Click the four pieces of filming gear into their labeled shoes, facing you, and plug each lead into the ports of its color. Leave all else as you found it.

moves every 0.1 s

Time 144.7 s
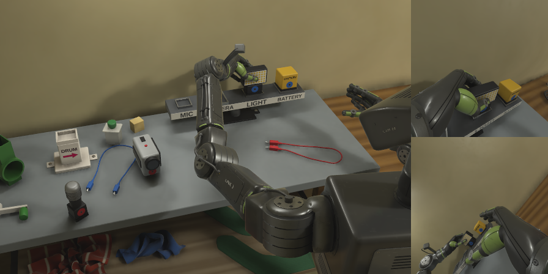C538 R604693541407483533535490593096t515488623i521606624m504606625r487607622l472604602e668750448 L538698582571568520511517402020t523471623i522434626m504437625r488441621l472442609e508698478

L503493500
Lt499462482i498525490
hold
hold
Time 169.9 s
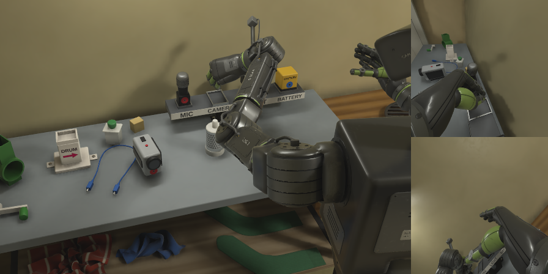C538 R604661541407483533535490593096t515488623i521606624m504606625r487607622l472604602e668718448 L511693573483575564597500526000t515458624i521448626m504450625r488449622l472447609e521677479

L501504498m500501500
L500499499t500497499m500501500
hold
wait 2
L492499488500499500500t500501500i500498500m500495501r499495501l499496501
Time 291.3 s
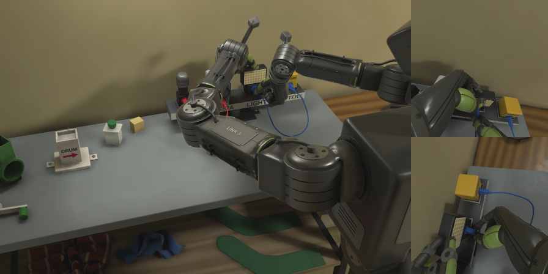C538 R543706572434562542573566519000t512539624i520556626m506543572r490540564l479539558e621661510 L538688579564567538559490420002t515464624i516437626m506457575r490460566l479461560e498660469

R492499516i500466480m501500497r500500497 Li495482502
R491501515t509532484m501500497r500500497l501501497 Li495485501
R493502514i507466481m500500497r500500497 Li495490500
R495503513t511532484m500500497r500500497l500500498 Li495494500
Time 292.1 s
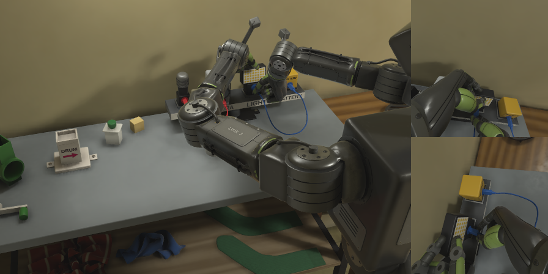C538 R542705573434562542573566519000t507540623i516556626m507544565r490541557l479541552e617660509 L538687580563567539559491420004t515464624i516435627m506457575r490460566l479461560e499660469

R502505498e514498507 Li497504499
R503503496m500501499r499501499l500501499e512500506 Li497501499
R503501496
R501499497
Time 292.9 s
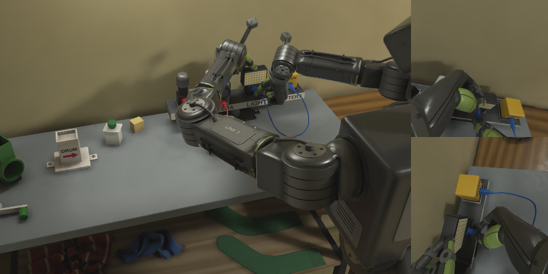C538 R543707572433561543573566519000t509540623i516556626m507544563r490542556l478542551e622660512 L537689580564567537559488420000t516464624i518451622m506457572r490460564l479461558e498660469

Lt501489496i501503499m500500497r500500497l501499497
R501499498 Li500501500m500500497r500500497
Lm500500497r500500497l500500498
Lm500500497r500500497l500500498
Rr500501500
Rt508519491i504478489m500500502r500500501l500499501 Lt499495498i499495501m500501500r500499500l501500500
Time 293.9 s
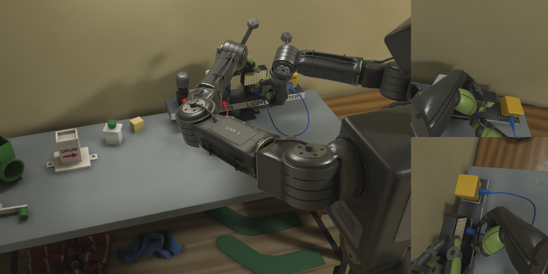C538 R543706571433561543573566520028t515517624i516576625m507544570r490541563l479539557e623660512 L538690580564568537559488420007t515474624i518447620m506457570r491461563l479461558e498661469

Rt500492500i499507500m499500505r500500502l500499502 Lt500504500i496473505m500500502r500500502l500500501
Rt499499500r500500502l500500502 Li495471506m500500502l500500501
Rr500500502l500500501 Lt500499500i495469505m500500502r499499501
Rt500501500r500500502 Li495467505m500500502r499499501
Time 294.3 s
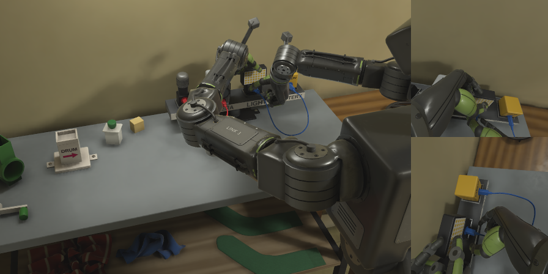C538 R543706571433561543573566520032t515513624i515578625m506544574r490541565l478539560e623660511 L539689580564567537559489420013t515476624i517441622m506457573r490460565l479461559e498660469

Ri499503500 Li494467503m500500502
Rr500499501 Li494468502
R500502502 Li494471501
Ri500504500 Li493475500
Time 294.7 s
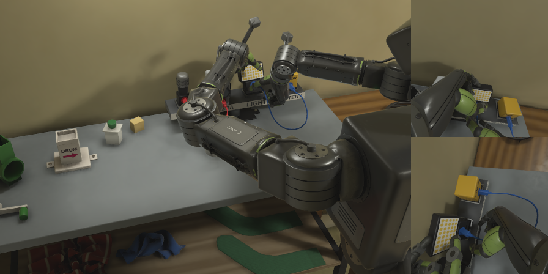C538 R543706572433561543573566520031t515514624i515577625m506544575r490540566l478539560e623660511 L538689580563567538559490420029t515476624i517407626m506457574r490460566l479461559e498660469

R500501501i500505501 L497516498i493489499
R504498497i500506501 L501494499i495509501
R509494494i500508501 L503479495i497518502
R515488498 L504472488i499522501
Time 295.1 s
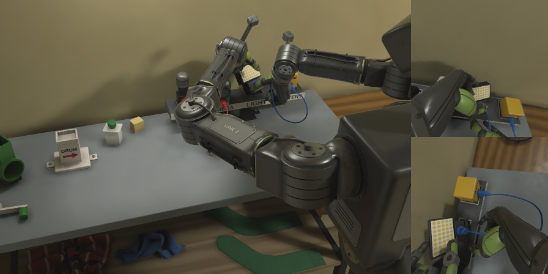C538 R545706571434562542573565519034t515514624i515582626m506544575r490540566l478539560e625660513 L538686580563569536559487420026t515476624i512413626m506457574r490460566l479461559e498659469

R521481504i500502500 L504471479i501519500
R529475506500500500500i500497500 L498478464i502513499
R537472503e535488510 L493485451i502508499e467495467
R541470492e542491509 L486488447
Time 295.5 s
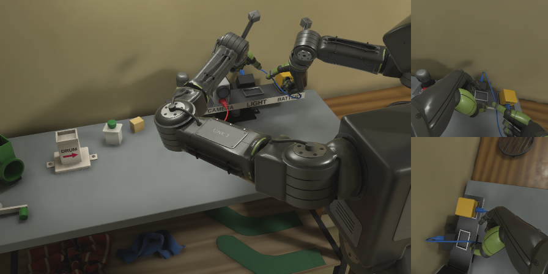C538 R558695573434561543573566519033t515514624i515580626m506544575r490540566l479539560e638656517 L536678563563569536560488421018t515476624i515429625m506457574r490460566l479461559e488656460

R541472479i500499500e543506504 L480486449
R537476469e534526498 L474484453i500501500
R532480463e523537493 L471483460
R524487465e511536491 L473485481
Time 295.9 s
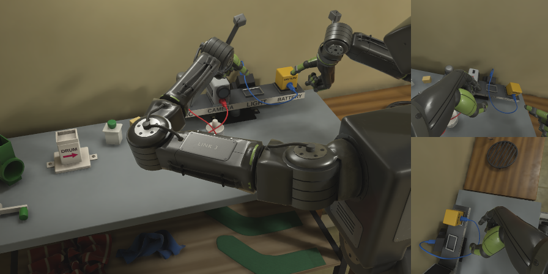C538 R573685559433561542573566520033t515514624i515580626m506544575r490540566l479539560e653664517 L524672545563569536560487421017t515476624i515430625m506457574r490460566l479461559e476653441

R515492473e503527492 L478489501
R507498485e499516495 L488495507
Re498506498
L501498500
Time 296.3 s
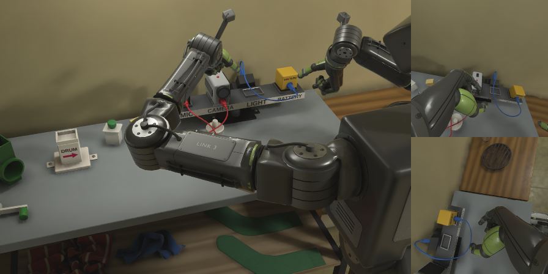C538 R576684554434562542573565520033t515514624i515580626m506544575r490540566l479539560e654672514 L520670547563569535559487420017t515476624i515430625m506457574r490460566l479461559e475652440

hold
hold
L501499499
R501499499
R500499499
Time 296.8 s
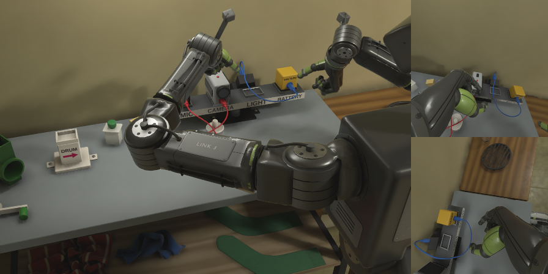C538 R576684554434562542573565519033t515514624i515580626m506544575r490540566l479539560e654672514 L519670547563569536559487420017t515476624i515430625m506457574r490460566l479461559e475652440

hold
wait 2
Lt500501501i500499501m500500501
R502499499 Lt500509501i501490502m499499511
Lt500521502i502481502m498488533
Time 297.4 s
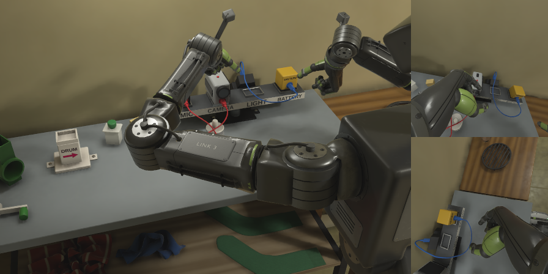C538 R576684553434562542573565519033t515514624i515580626m506544575r490540566l479539560e654672514 L519670547563569536559487420026t515481626i516423627m506457582r490460566l479461559e475652440

Lt500530499i505473499m497459546
R501499499 Lt500527497i506476497m499446537
Li506485497m502453515
Lm503474501
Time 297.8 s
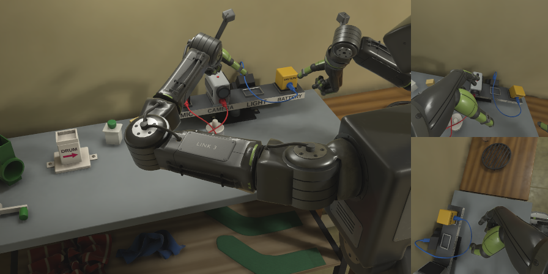C538 R576684553434562542573565519033t515514624i515580626m506544575r490540566l479539560e654672514 L519670547563569536559487420096t515511623i523395625m505400626r490460566l479461559e475652440

Lm502489499
hold
Li500499500
Ri500501500
Rt500494501i501507501m500500511r500499505l501499501
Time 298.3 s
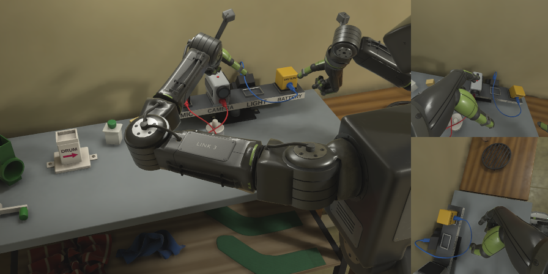C538 R576684553434562542573565519034t515513624i515581626m506544575r490540566l479539560e654672514 L519670547563569536559487420096t515512623i523395625m507394625r490460566l479461559e475652440

Rt500485502i503514501m499509532r499501525l502497513
Rt500478500i505521499m498538546r497527550l499509538
Rt500482497i505518497m498559535r497560547l493541546
Rt500490497m499550515r499558526l492565526
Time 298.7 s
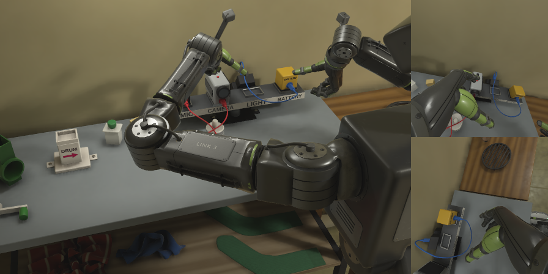C538 R575684553434562542573565519091t515491624i520603625m504590625r487581622l475563608e654672514 L519670547563569536559487420096t515512623i523396625m507394625r490460566l479461559e475652440

Ri501503499m500524501r500533506l492551504
Rm500509500r500514498l500522495
Rr500508498l501509495
Rl501505497
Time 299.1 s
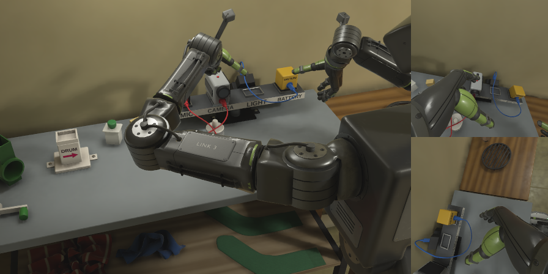C538 R576684553434562542573565519096t515488623i521604625m504606625r487604622l472601604e654672514 L519670547563569536559487420096t515512623i523396625m506394625r490460566l479461559e475652440

hold
Rr500501500
B502499500
B510493500
B523485500
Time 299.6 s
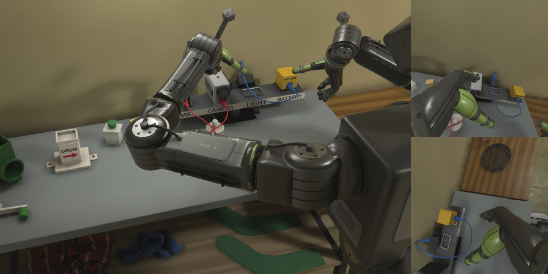C538 R576684554434562542573565520096t515488623i521604625m504607625r487607621l472603603e654672516 L520670548563568536559487420096t515512623i523396625m506394625r490460566l479461559e475652442

B534478500
B539475500
B536476500
B526483500
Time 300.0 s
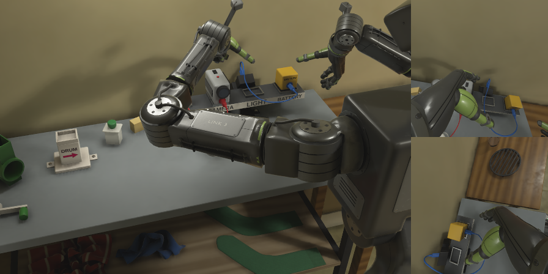C538 R581685571433562542573566519096t515488623i521604625m504607625r487607621l472603603e660672533 L525670565563569535559487420096t515512623i523396625m507394625r490460566l479461559e481652460

hold
hold
hold
hold
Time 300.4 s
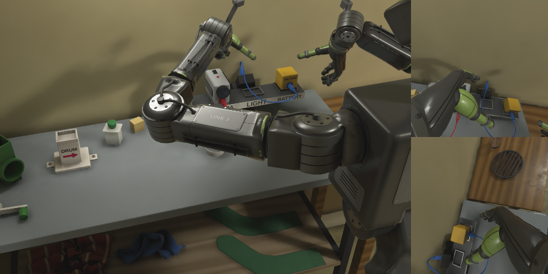C538 R582683574433561542573565520096t515488623i521604625m504607625r487607621l472603603e660672536 L526669567563568536559487420096t515512623i523396625m507394625r490460566l479461559e481652461

hold
hold
hold
hold
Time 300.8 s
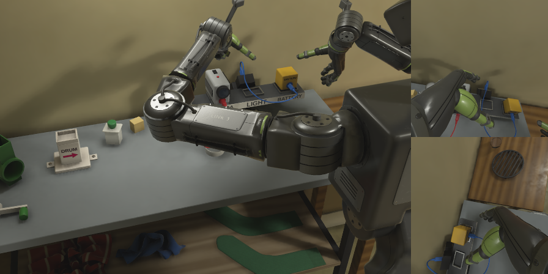C538 R582685576434562542573565519096t515488623i521604625m504607625r487607621l472603603e660672536 L526670570563569535559487420096t515512623i523396625m507394625r490460566l479461559e481652462

hold
hold
hold
hold
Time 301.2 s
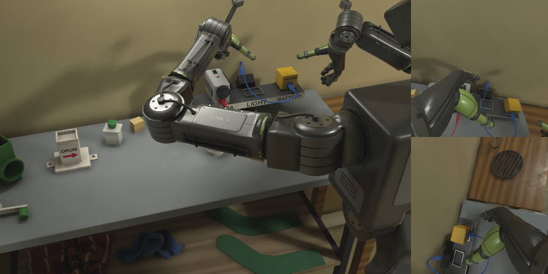C538 R582684575434562542573565520096t515488623i521604625m504607625r487607621l472603603e660672536 L526670569563569536559487420096t515512623i523396625m507394625r490460566l479461559e481652462

hold
hold
hold
hold
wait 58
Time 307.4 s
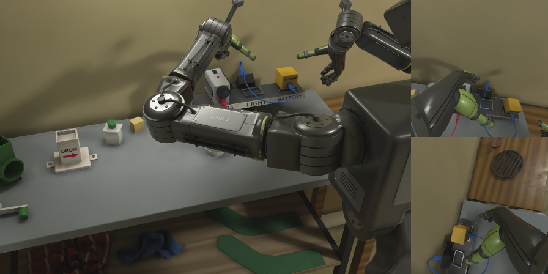C538 R582684575434562542573565519096t515488623i521604625m504607625r487607621l472603603e660672536 L526670569563569536559487420096t515512623i523396625m507394625r490460566l479461559e481652462

R502499499t500502501i500499501m500498500r500498500l500499501 L502499500500499500500t500497501i500501501m500501500
R506500500499498504500t500510502i500488501m500488500r500488500l500490505 L503500501500496501500t500491502i500505501m500505500
R511501501498495508500t500514502i500487501r500488500 L505502502499492502500t500491501
R516502502497492511500t500512501i500491500m500489500r500489500l500492503 L508505503498487503500i500505500m500505500
